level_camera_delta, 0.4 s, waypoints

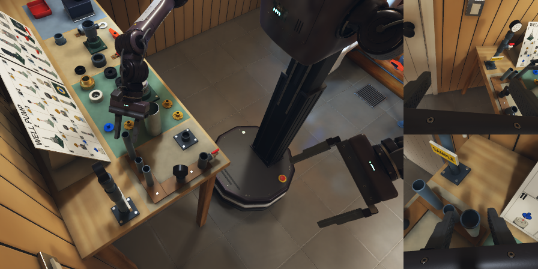R -204 784 463, -16 75 -65, -97 0 24, 46. L 221 487 185, -81 57 -17, -31 -15 94, 110. Base. Camera 939, 4 85 52, 100 -5 0

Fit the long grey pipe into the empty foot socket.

R498515494500500500500 L500500500500500500500 B500500500
